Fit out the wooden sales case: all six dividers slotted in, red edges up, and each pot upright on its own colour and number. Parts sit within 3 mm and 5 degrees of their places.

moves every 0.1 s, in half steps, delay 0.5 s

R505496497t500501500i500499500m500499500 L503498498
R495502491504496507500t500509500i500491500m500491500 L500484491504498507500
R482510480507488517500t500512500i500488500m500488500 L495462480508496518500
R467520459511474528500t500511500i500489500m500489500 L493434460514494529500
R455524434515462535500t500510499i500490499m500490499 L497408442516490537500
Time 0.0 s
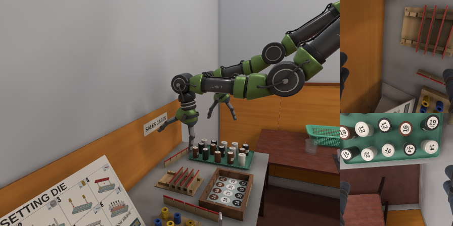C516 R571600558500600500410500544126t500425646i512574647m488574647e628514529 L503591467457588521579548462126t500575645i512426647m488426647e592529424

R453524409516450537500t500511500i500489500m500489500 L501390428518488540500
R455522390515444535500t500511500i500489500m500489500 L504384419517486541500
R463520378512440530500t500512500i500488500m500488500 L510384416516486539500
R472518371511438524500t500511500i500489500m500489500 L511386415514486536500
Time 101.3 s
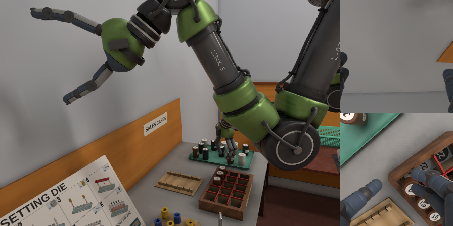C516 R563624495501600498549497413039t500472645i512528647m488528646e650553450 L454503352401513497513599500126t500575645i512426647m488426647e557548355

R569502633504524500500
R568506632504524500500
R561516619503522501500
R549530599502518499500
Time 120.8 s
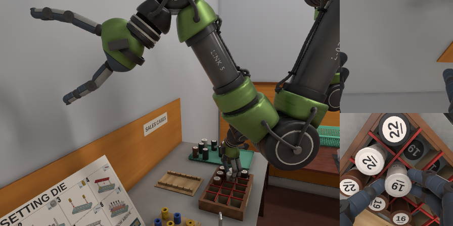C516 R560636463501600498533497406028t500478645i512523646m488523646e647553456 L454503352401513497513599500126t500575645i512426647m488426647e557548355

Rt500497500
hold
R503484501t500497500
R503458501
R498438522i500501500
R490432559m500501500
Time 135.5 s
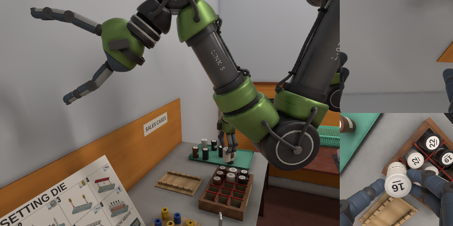C516 R559615477501600501533500406027t500478645i512522646m488523646e651553455 L454503352401513497513599500126t500575645i512426647m488426647e557548355

hold
hold
hold
R502498499498500501500
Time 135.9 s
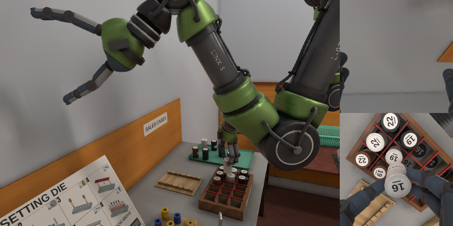C516 R556618456501600501533500406027t500478645i512522646m488523646e645553457 L454503352401513497513599500126t500575645i512426647m488426647e557548355

R502504499
R501528502497500499500
R502556503496500498500
R502576503
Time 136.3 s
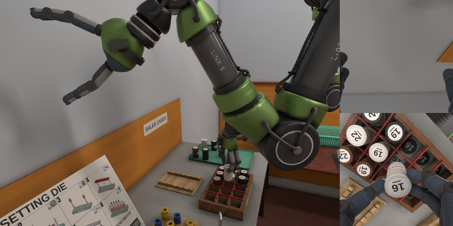C516 R555620453501600500533499406027t500478645i512522646m488523646e644553457 L454503352401513497513599500126t500575645i512426647m488426647e557548355

R503582501
R503570501
R503550501t500510497i500491497m500490497
R503528501t500503499i500497499m500496499
Rt500499500i500501500m500501500
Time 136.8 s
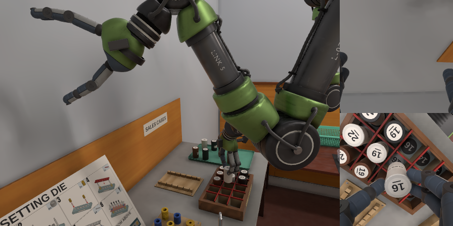C516 R555625453502600498533498406027t500478645i512522646m488523646e642553456 L454503352401513497513599500126t500575645i512426647m488426647e557548355

Rt500498500i500502500m500502500
Rt500497500i500503500m500504500
Rt500497500i500503500
Ri500503500m500503500
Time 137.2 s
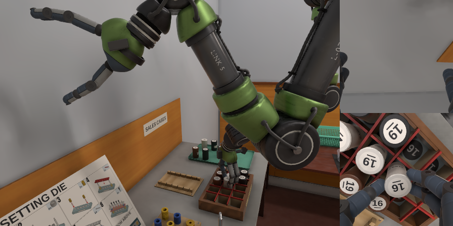C516 R555636453502600498533497406028t500478645i512522646m488523646e640554456 L454503352401513497513599500126t500575645i512426647m488426647e557548355

Rt500498500i500503500
Rt500498500
R503486501
R501462502
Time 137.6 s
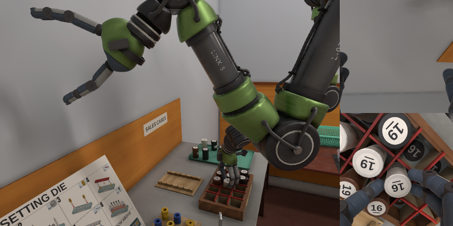C516 R555637453502600498533497406033t500475645i512525646m488525646e640554456 L454503352401513497513599500126t500575645i512426647m488426647e557548355

R499440519t500499501
R494428550
R489436587
R486456614
R484478629
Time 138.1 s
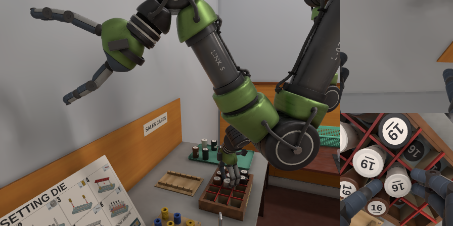C516 R555635453502600498533497406039t500472645i512528646m488528647e641554456 L454503352401513497513599500126t500575645i512426647m488426647e557548355

R482492634503500501500
R483498636
R483500636
R481498637504500502500
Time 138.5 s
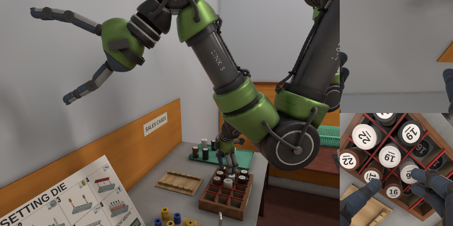C516 R553625463502600497533497406040t500471646i512528646m488528647e643553455 L454503352401513497513599500126t500575645i512426647m488426647e557548355

R481500637
R481498637
R483500636
R483502636503500501500
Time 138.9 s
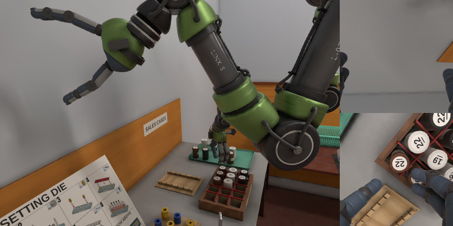C516 R550624485502600498533497406040t500471646i512528646m488528647e639554454 L454503352401513497513599500126t500575645i512426647m488426647e557548355

R483506636504500502500
R485516624
R489528598
R494532566
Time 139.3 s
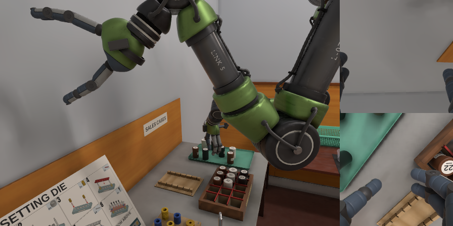C516 R547624507501600498533498406040t500471646i512528646m488528647e630553458 L454503352401513497513599500126t500575645i512426647m488426647e557548355

R497522536
R499510514
hold
hold
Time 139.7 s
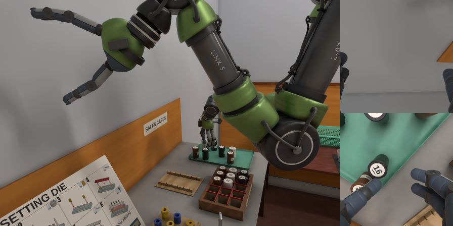C516 R544626527500600499533499406040t500471646i512528646m488528647e621552465 L454503352401513497513599500126t500575645i512426647m488426647e557548355

hold
R502514499
R502528499
R502540499
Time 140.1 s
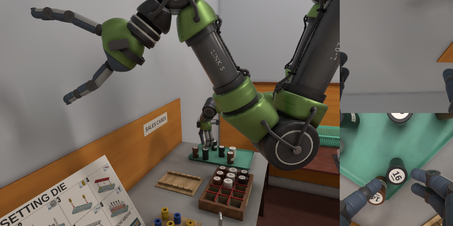C516 R543629532500600500533500406040t500471646i512528646m488528647e618551468 L454503352401513497513599500126t500575645i512426647m488426647e557548355

R500542500t500505500i500496500m500496500
R502532499t500506500i500495500m500495500
R502520499
R502508499t500505500i500495500m500495500
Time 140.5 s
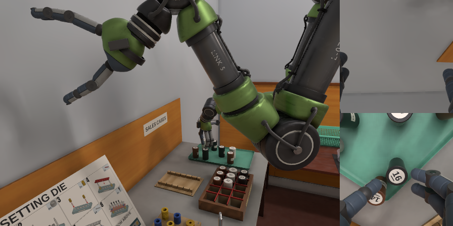C516 R543631531500600500533500406040t500471646i512528646m488528647e618551468 L454503352401513497513599500126t500575645i512426647m488426647e557548355

Rt500503499i500498500m500498500
Rt500509497i500494498m500494498
Rt500515494i500490497m500490497
Rt500516494i500489496m500488496
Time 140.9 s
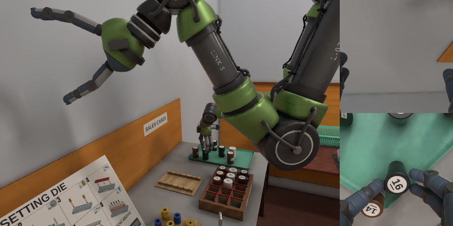C516 R543637531500600500533500406032t500476646i512524646m488524647e616550469 L454503352401513497513599500126t500575645i512426647m488426647e557548355

Rt500516494i500488496m500487496
R503488501t500515495
R503470501
R503438498
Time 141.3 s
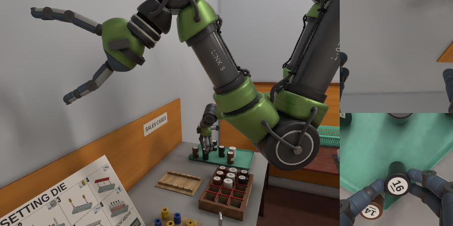C516 R543637531500600500533500406028t500478645i512523646m488523646e616550469 L454503352401513497513599500126t500575645i512426647m488426647e557548355

R503404494
R508390470
R518402435
R528432399
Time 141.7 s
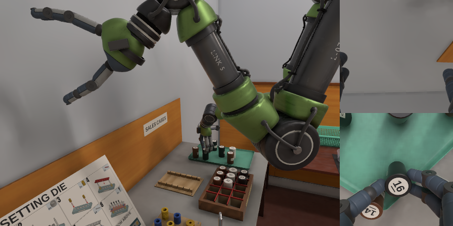C516 R543636531500600500533500406027t500478645i512523646m488523646e616550469 L454503352401513497513599500126t500575645i512426647m488426647e557548355

R536462376
R539484365
R540494360499500498500
R540500360
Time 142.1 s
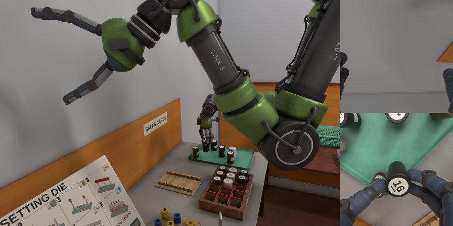C516 R544621528500600500533500406027t500478645i512523646m488523646e622552465 L454503352401513497513599500126t500575645i512426647m488426647e557548355

R538500361
R539500363
R539500363497500499500
R541500362
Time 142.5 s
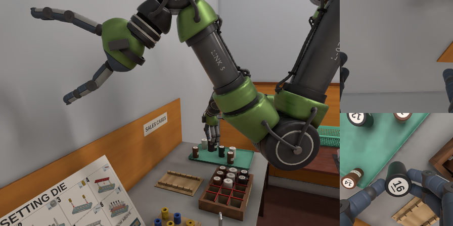C516 R549616507500600500533500406027t500478645i512523646m488523646e634554456 L454503352401513497513599500126t500575645i512426647m488426647e557548355

R540502360
R540502360
R538502361
R535510372
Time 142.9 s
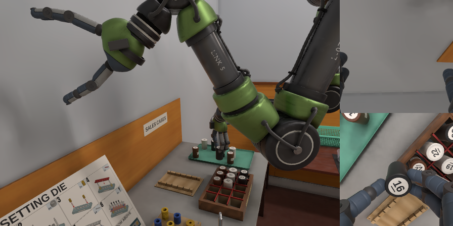C516 R555616485501600501533500406027t500478645i512523646m488523646e646553453 L454503352401513497513599500126t500575645i512426647m488426647e557548355

R530518391
R522520421
R514516455
R507508480
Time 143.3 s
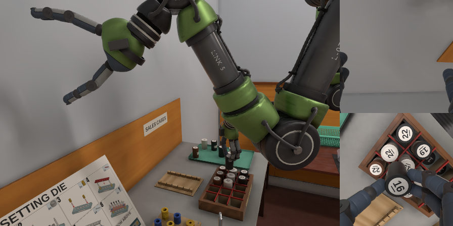C516 R561616463501600500533500406027t500478645i512523646m488523646e652552457 L454503352401513497513599500126t500575645i512426647m488426647e557548355

R503502494497500499500
hold
hold
R503528501497500499500
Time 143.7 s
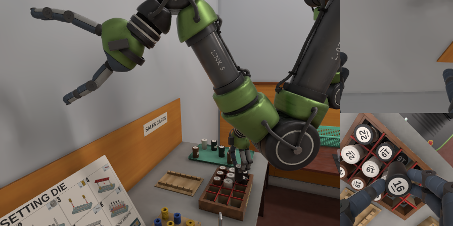C516 R565619448501600500533500406027t500478645i512523646m488523646e651552460 L454503352401513497513599500126t500575645i512426647m488426647e557548355

R503556501496500500500
R503580501
R503584501
R503570501
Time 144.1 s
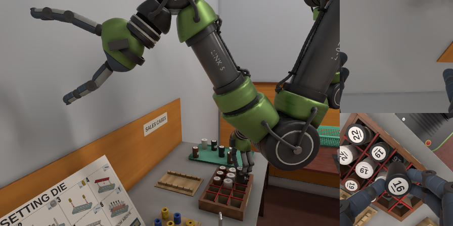C516 R565620447501600499533499406027t500478645i512523646m488523646e651552460 L454503352401513497513599500126t500575645i512426647m488426647e557548355

R503550501t500511497i500491498m500490497
R502528499t500504499i500497499m500496499
Rt500499500i500501500m500501500
R502504499t500498500i500502500m500502500
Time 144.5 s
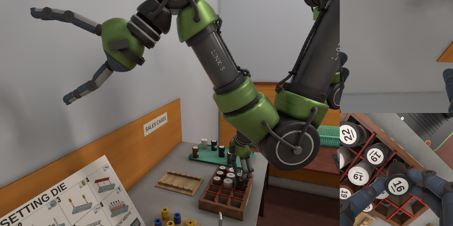C516 R565630447501600497533497406027t500478645i512523646m488523646e650553459 L454503352401513497513599500126t500575645i512426647m488426647e557548355

Rt500497500i500503500m500503500
Rt500497500i500503500m500503500
Ri500503500m500503500
Rt500497500i500501500
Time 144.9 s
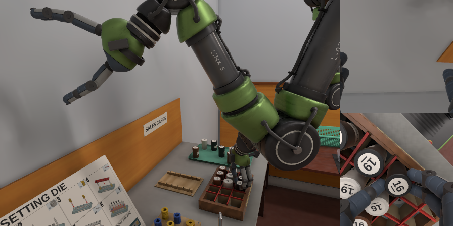C516 R565636447501600497533497406029t500477645i512523646m488524646e648553459 L454503352401513497513599500126t500575645i512426647m488426647e557548355

Ri500501500
R503484501t500498500
R502458503
R494436522t500499500
R481426555501500502500
R468438589
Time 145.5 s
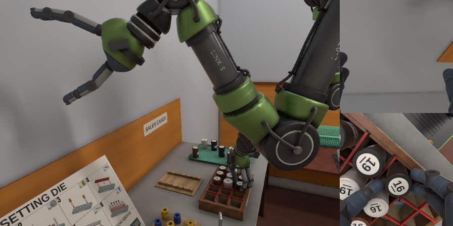C516 R565637447501600497533497406038t500473645i512527646m488528647e648553459 L454503352401513497513599500126t500575645i512426647m488426647e557548355

R458460616
R452480631
R449492637
R449498637503500501500
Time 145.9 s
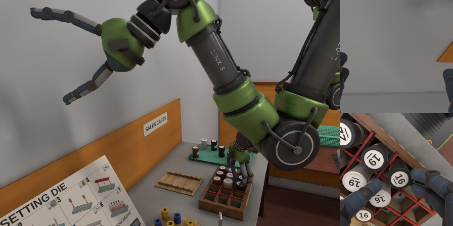C516 R564629450501600497533497406039t500471645i512527646m488528647e650553459 L454503352401513497513599500126t500575645i512426647m488426647e557548355

R450500639
R450500639
R448498640504500502500
R448498640
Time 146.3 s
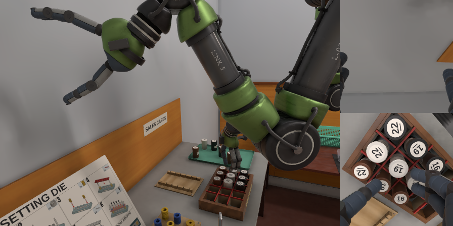C516 R557624469501600497533497406040t500471645i512527646m488528647e647553455 L454503352401513497513599500126t500575645i512426647m488426647e557548355

R447498638
R447498638
R449498637503500501500
R449500637
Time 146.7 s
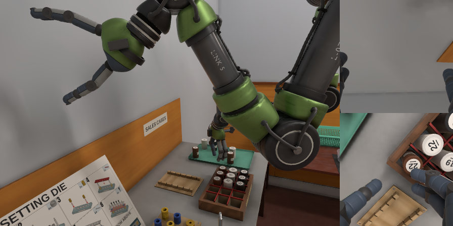C516 R549624491501600498533497406040t500471645i512527646m488528647e637554455 L454503352401513497513599500126t500575645i512426647m488426647e557548355

R451504636
R456514624503500501500
R465530600
R479532567
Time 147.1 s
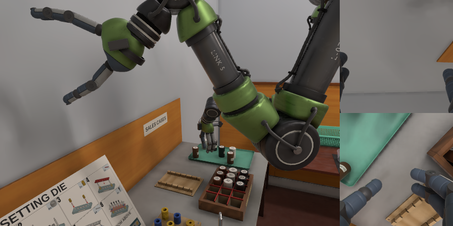C516 R540624513500600498533498406040t500471645i512527646m488528647e623552461 L454503352401513497513599500126t500575645i512426647m488426647e557548355

R490524535503500501500
hold
hold
hold
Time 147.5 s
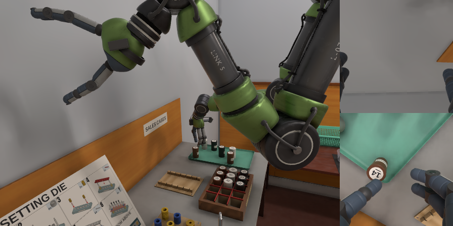C516 R532626534500600499533499406040t500471645i512527646m488528646e608548473 L454503352401513497513599500126t500575645i512426647m488426647e557548355

R502498499
R500502500
R500514500
R500528500
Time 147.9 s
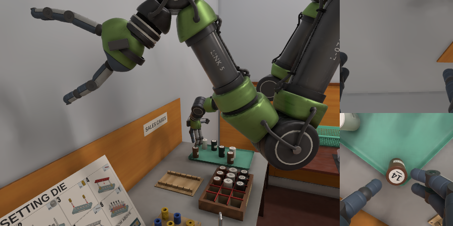C516 R530629538500600500533500406040t500471645i512527646m488528647e605545476 L454503352401513497513599500126t500575645i512426647m488426647e557548355

R500538500
R500540500t500503500i500496500m500496500
R502532499t500504500m500495500
R502520499t500504500i500496500
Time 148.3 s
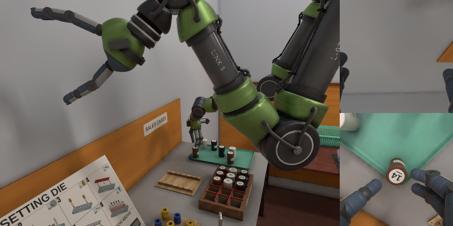C516 R530630538500600500533500406040t500471645i512527646m488528647e604545476 L454503352401513497513599500126t500575645i512426647m488426647e557548355

R502508499t500504500i500496500m500495500
Rt500504500i500496500m500496500
Rt500502500i500498500m500498500
Rt500508497i500494498m500494498
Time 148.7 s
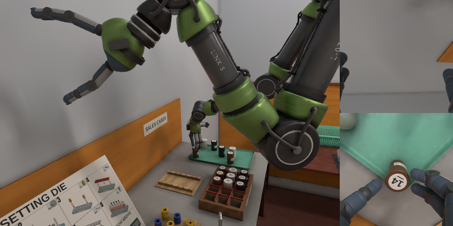C516 R530636538501600500533500406035t500473645i512525646m488526646e601544478 L454503352401513497513599500126t500575645i512426647m488426647e557548355

Rt500514495i500490497m500490497
Rt500515494i500489496m500489496
R502488499t500515495i500488496m500487496
R502468499
R502434496
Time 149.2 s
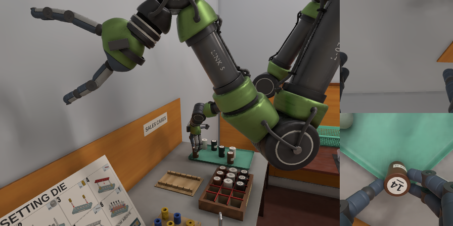C516 R530637538500600500533500406030t500475645i512523647m488523647e601543479 L454503352401513497513599500126t500575645i512426647m488426647e557548355

R502398492
R506388467
R509402426
R515434388
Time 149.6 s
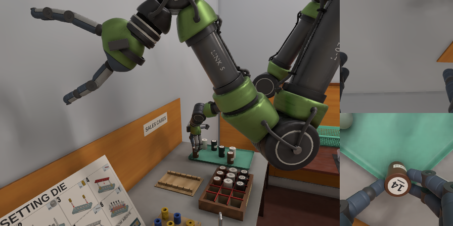C516 R530637538500600500533500406027t500478644i512522646m488522646e602544478 L454503352401513497513599500126t500575645i512426647m488426647e557548355

R515464365500500500500
R515486353
R518496349
R518500349
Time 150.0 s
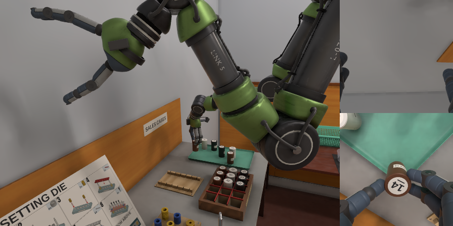C516 R530622536500600500533500406027t500478644i512522646m488522646e609548472 L454503352401513497513599500126t500575645i512426647m488426647e557548355

R518500349
R518500349
R518500349
R518500349
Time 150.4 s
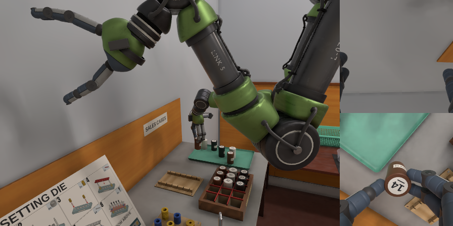C516 R532616515500600501533501406027t500478644i512522646m488522646e618552462 L454503352401513497513599500126t500575645i512426647m488426647e557548355

R516500350
R518502349
R516502350
R516508362
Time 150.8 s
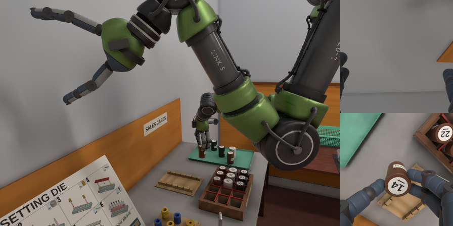C516 R535616491500600501533501406027t500478644i512522646m488522646e626553457 L454503352401513497513599500126t500575645i512426647m488426647e557548355

R513518382
R510520416
R506514453
hold
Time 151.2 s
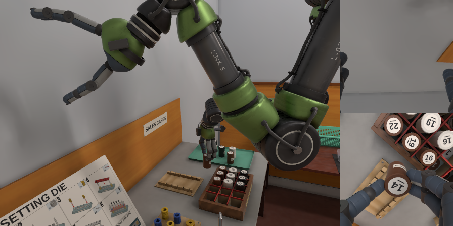C516 R537616467500600501533501406027t500478644i512522646m488522646e629553454 L454503352401513497513599500126t500575645i512426647m488426647e557548355

hold
hold
hold
R504528502496500498500
